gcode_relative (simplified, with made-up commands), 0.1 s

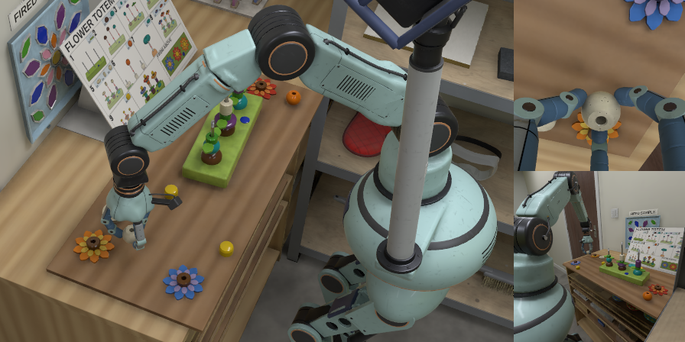R 415 388 81, 0 0 -100, 10 99 0, 33, tips 0 -23 147, 22 13 147, -22 13 146. Base. Camera -184 1170 1378, 26 -62 -74, -88 -47 8

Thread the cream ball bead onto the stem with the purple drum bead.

G91 G1 X0.9 Y-24.3 Z13.7 A0.0 B0.1 C0.3 S18.9
